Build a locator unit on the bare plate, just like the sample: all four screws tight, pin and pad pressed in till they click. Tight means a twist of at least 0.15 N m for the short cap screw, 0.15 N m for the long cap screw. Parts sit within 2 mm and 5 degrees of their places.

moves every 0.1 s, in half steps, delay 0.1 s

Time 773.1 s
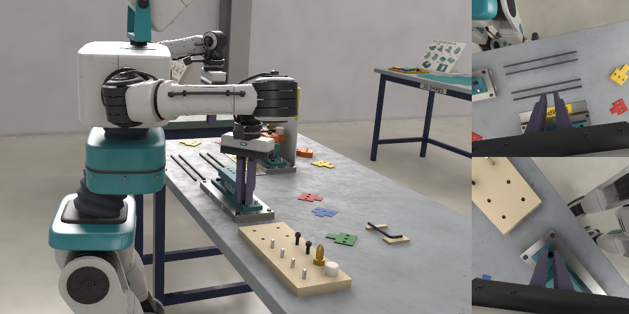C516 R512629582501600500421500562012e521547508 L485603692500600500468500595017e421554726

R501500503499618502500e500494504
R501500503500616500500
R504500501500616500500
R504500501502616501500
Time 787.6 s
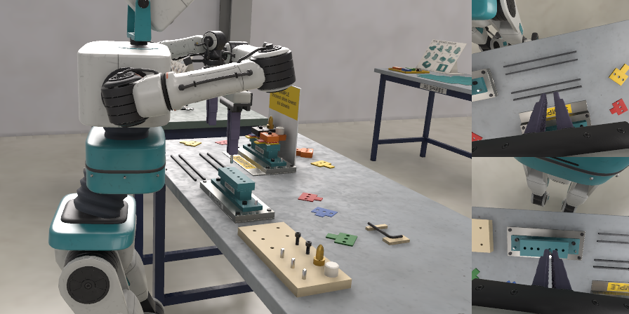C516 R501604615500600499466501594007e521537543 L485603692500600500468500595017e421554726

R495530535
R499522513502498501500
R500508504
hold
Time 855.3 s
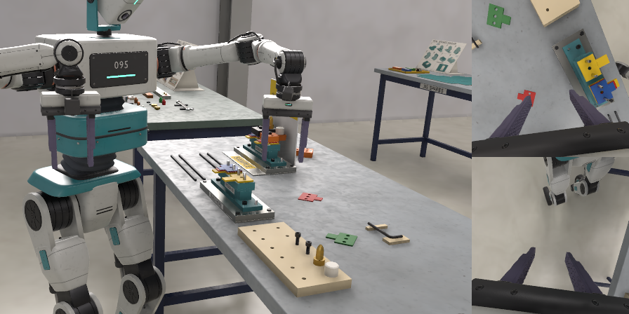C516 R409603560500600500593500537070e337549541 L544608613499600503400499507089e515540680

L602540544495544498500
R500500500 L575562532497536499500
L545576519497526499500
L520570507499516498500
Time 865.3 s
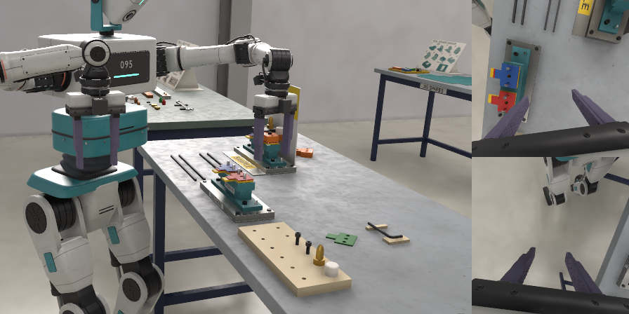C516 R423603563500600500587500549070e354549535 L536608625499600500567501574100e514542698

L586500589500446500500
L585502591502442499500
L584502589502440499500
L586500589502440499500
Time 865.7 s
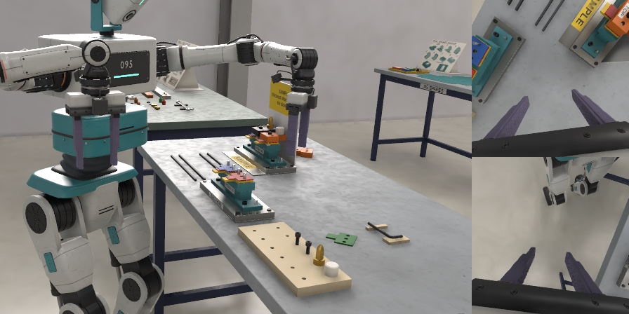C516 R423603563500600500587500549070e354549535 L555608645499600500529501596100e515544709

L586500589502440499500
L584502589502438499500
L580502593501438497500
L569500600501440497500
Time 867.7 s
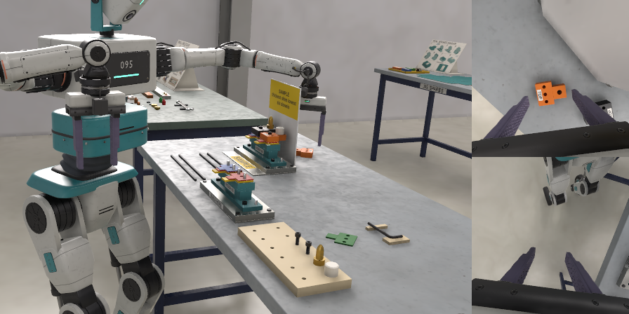C516 R423603563500600500587500549070e354549535 L569628736500600500402500520100e498553759

hold
L498522501
L496544501
L498546501
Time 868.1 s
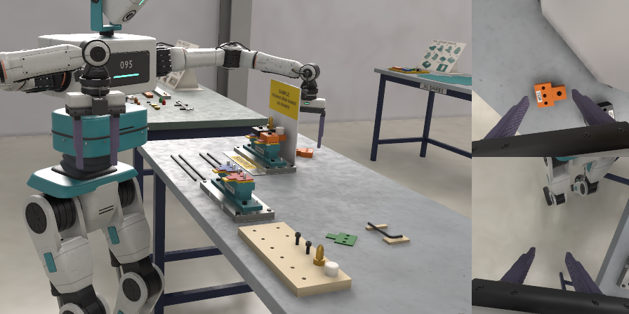C516 R423603563500600500587500549070e354549535 L569632736500600500402500520100e498554759

L500534500
L500518500
hold
hold
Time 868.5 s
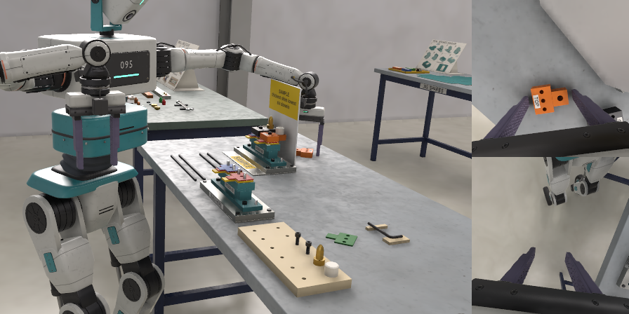C516 R423603563500600500587500549070e354549535 L569637736500600500402500520100e499555759

L500500500500500500460
L500500500500500500460
L500500500500500500460
L500500500500500500460
L500500500500500500460
L500500500500500500490
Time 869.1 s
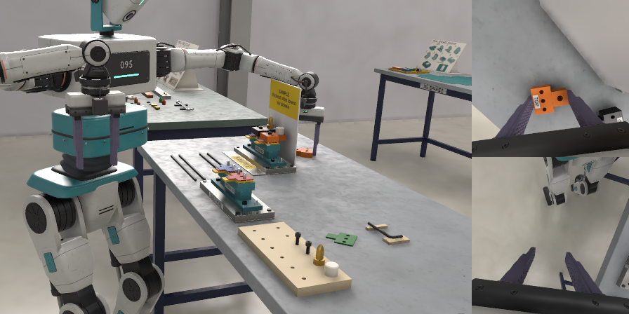C516 R423603563500600500587500549070e354549535 L569637736500600500402500520076e499555759

L500500500500500500490
L500500500500500500490
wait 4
L500466500500504500500
L502428499500510500500
L503394492499520498500e498472501
L505376481500532500500
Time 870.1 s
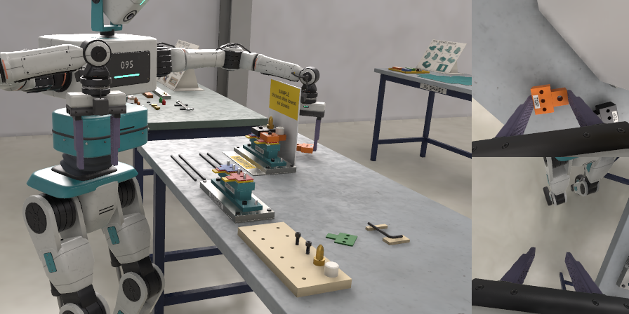C516 R423603563500600500587500549070e354549535 L569627736500600500403500526076e498552759

L518384452500540500500
L528410424500544500500
L537444397500548500500
L542474383500552500500
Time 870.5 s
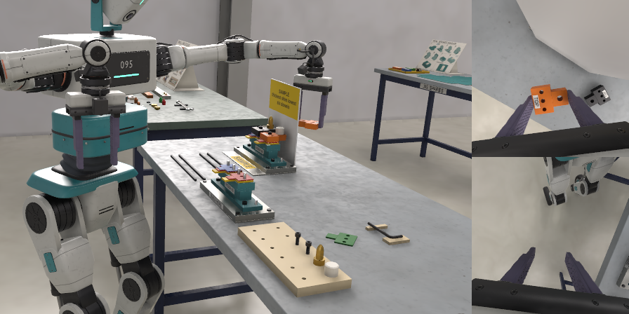C516 R423603563500600500587500549070e354549535 L573605723499600500416499554076e505545747

L544492377501554497500
L542496378499558498500
L531494376499560498500
L511496375499562498500
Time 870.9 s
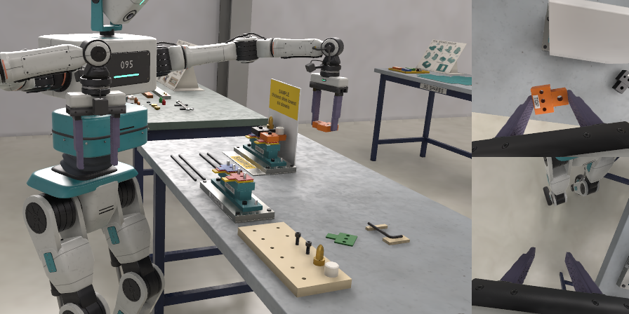C516 R423603563500600500587500549070e354549535 L582604696498600500447499585076e514544720

L477496382499564498500
L441494394499564498500
L415494415499564498500e494484539
L400494432498564501500
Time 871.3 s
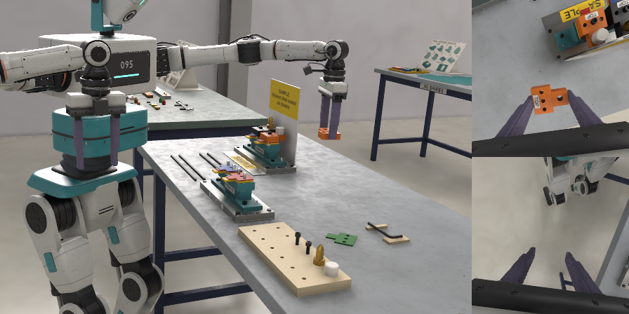C516 R423603563500600500587500549070e354549535 L575604671500600501494499600076e514542717

L392496437499566503500
L387494437499566503500
L385494436499566503500
L385496436499564503500
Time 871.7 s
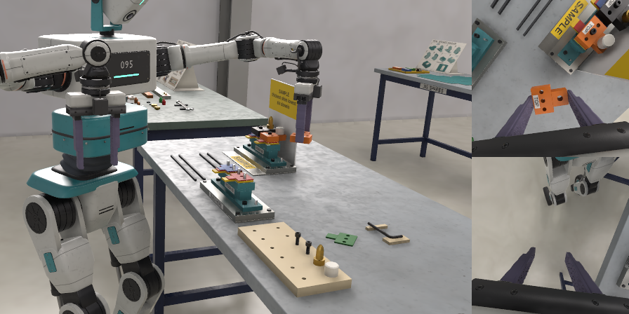C516 R423603563500600500587500549070e354549535 L551604656501600500544499590076e514541721

L386496435499564503500
L387496437501562502500e501488470
L387496437500560500500e501486459
L386496435498558501500e501490452
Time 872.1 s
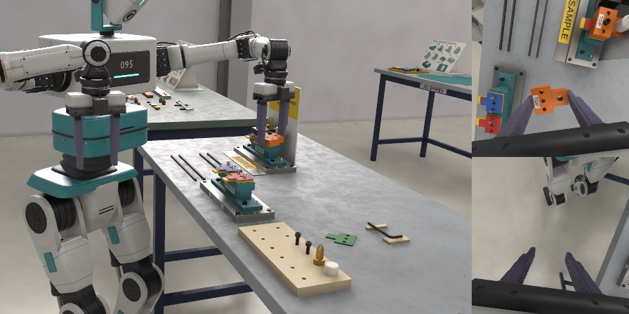C516 R423603563500600500587500549070e354549535 L526604642500600501581499558076e514540714

L388496434499554503500e499494438
L389496436501550502500e496492429
L389496436501546502500e492492424
L392496437498544501500e486490420
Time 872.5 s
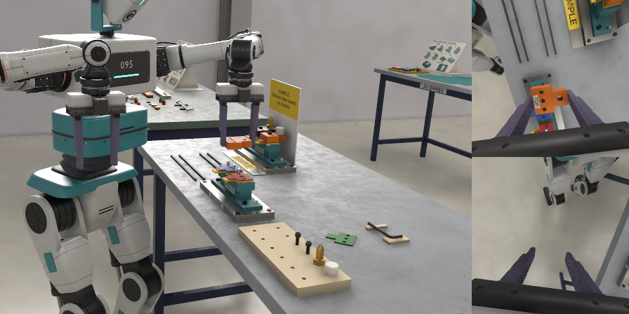C516 R423603563500600500587500549070e354549535 L501604627500600501598499520076e513538699

L402498442498536501500e482490426
L416500449498528501500
L435504461499520503500
L452508471501514502500
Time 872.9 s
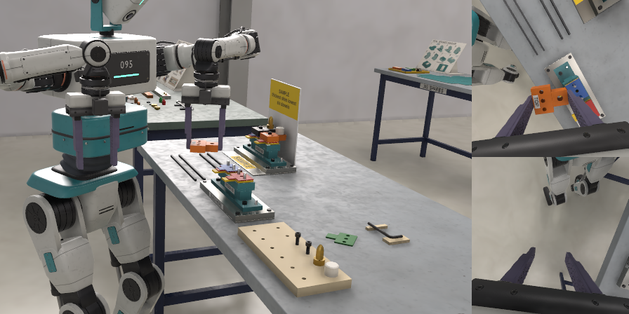C516 R423603563500600500587500549070e354549535 L480604615500600500600500494076e508537683

L474506484
hold
L501496502498500501500
L501496502
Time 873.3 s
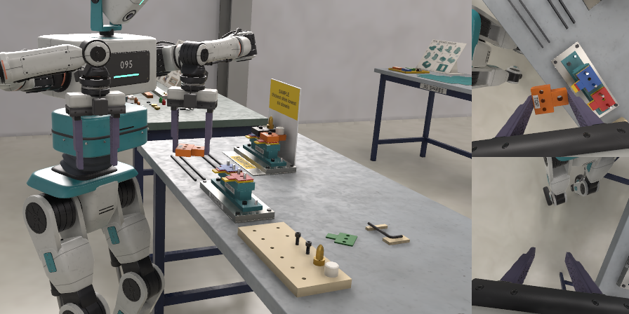C516 R423603563500600500587500549070e354549535 L475606612500600501599500490076e507537680

hold
B500500494
B500500482
B500500469
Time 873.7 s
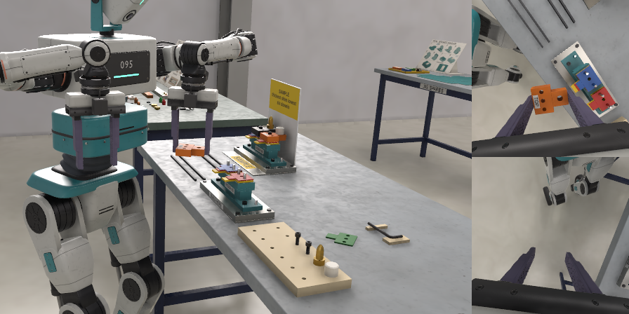C516 R421603563500600500588500548070e351549536 L474606611500600500599500488076e508538678

R497500499 L497496499 B500500457
B500500446
R497500499 L499496498 B500500438
B500500432
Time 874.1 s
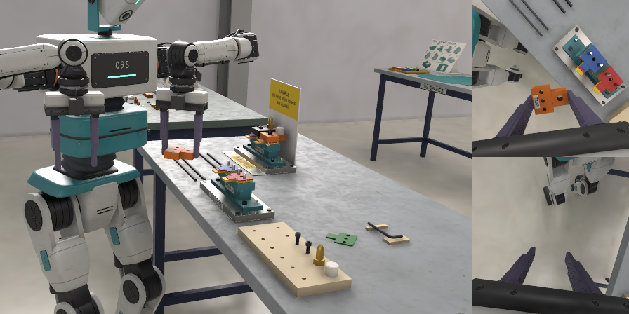C516 R406603560500600500594500535070e330549544 L465606600500600500597500474076e508538659

R498500501 B500500429
B500500428
B500500429
B500500433
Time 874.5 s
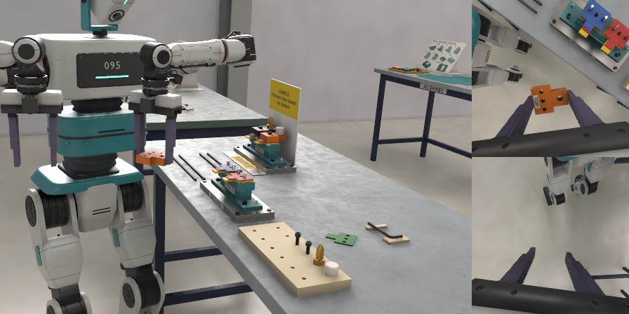C516 R381603560500600500599500513070e304549562 L449606586500600500588500453076e503538634

B500500439
B500500448
B500500459
B500500471
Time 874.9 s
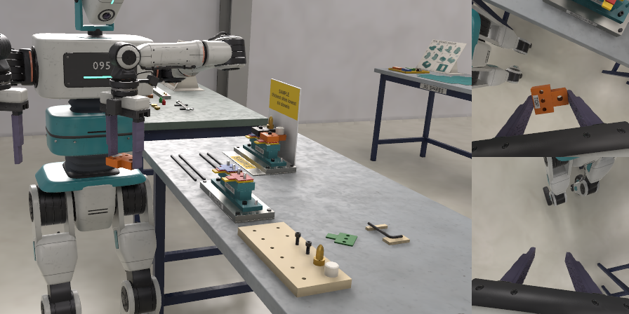C516 R362603564500600500600500495070e288549578 L433606577500600500579500438076e496537616

R503500500 B500500484
L502496501 B502500496
B511500501
B524500501
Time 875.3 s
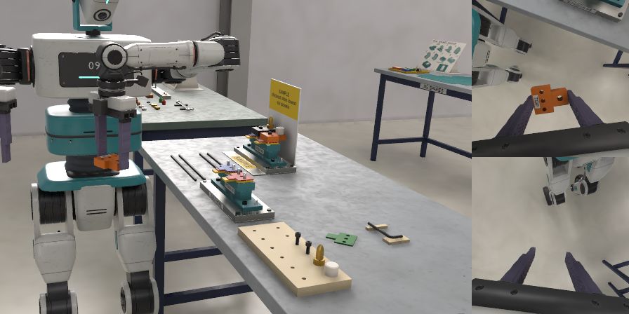C516 R359603565500600500600500491070e287549579 L430605575500600500576500435076e495537612

B536500500
B546500500
B554500500
B559500500
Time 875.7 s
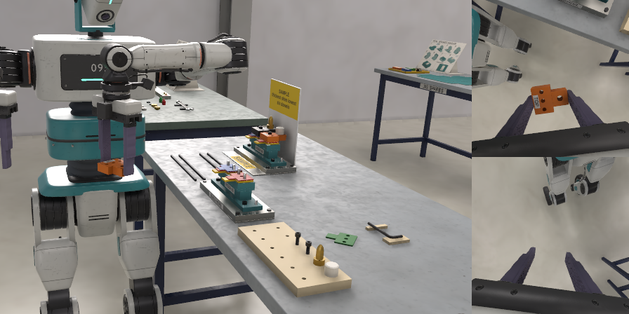C516 R365603548500600500600500491070e294549561 L436605559500600500576500435076e502537594

B561500500
L500498500 B560500500
B556500500
B549500500
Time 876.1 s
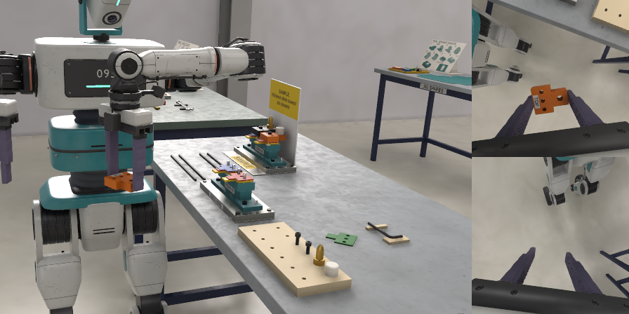C516 R375603523500600500600500491070e304549535 L446606534500600500576501435076e512538569

B539500501
B528500501
B516500500
B505500501
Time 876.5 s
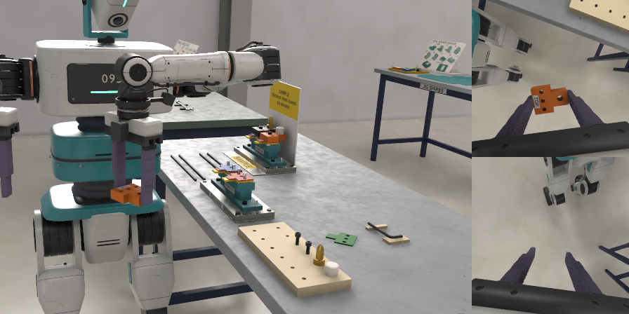C516 R381603508500600500600500491070e309549523 L452606519500600501576501435076e517538556

B500500506
B499500515
B500500524
R503500500 L503498500 B500500533
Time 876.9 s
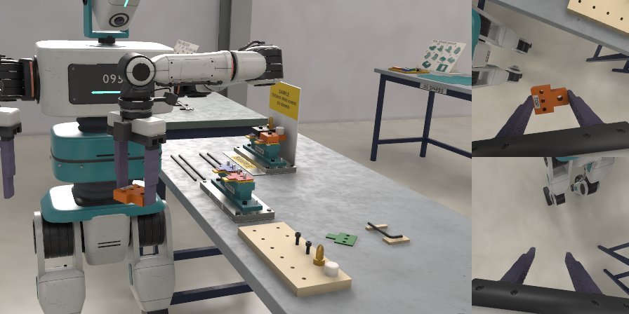C516 R384603507500600500600500494070e312549518 L455606520500600500578500438076e519537561

B501500540
B501500548
R501500498 B500500555
B500500561
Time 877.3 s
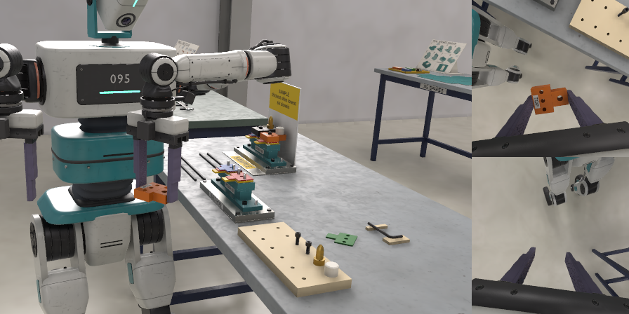C516 R399603503500600500600500508070e327549504 L467606526500600500586500449076e526538577

L500496503 B500500565
B500500570
B500500574
B500500577
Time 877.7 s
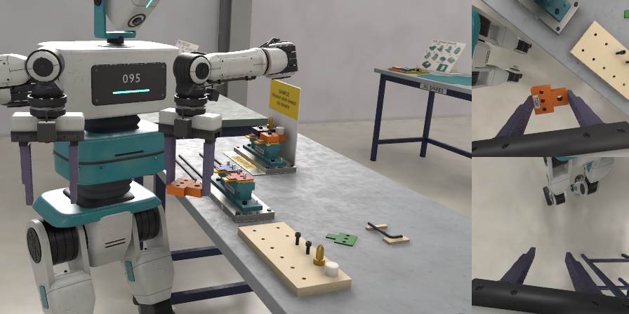C516 R422603502500600500596500529070e352549487 L484606539500600500595500468076e530538601

R501500502 B500500579
B500500579
B500500579
B500500578
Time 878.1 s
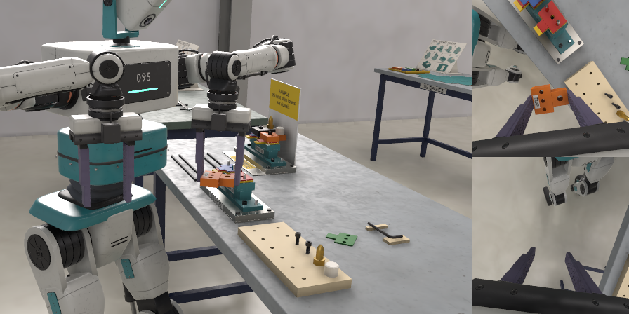C516 R448603507500600500586500551070e385549475 L499606557500600500600500492076e529538630

B500500576
B500500572
B500500568
B500500564
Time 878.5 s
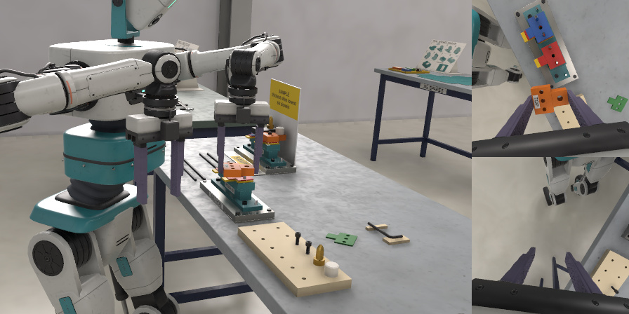C516 R471603517500600500572500570070e416549472 L509606578500600500599500516076e522538655

B500500558
B500500551
R498498498 B500500544
B500500537
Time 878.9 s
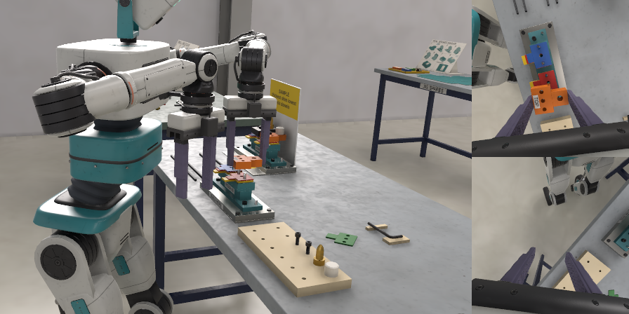C516 R485603527500600500560500580070e434549473 L513606593500600500595500531076e515538668

B500500529
B500500520
L500496498 B500500511
R498500498
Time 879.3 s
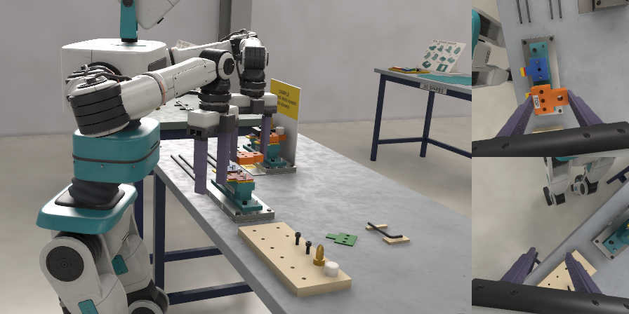C516 R493603534500600500552500586070e447549475 L514606602500600500592500540076e509538678

hold
hold
hold
L500508488500502500500
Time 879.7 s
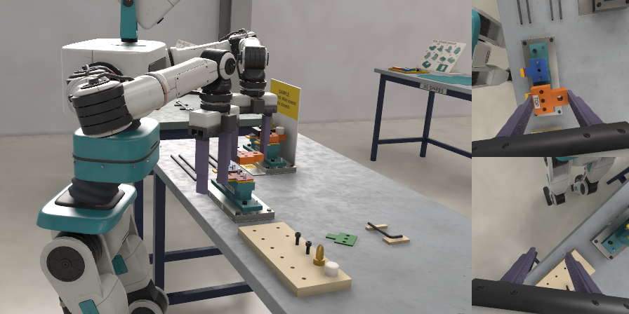C516 R493603533500600500552500586070e447549475 L514606602500600500592500540076e509538677

L497520477500506498500
L498520484
L499514494
L500512500
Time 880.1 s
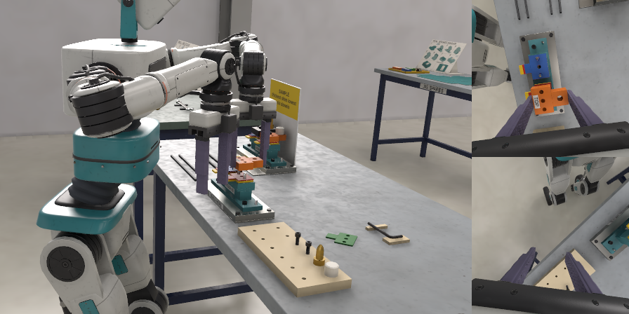C516 R493603533500600500552500586070e447549475 L514610599501600500593499538076e509540674

L500512502
L500506500
hold
hold
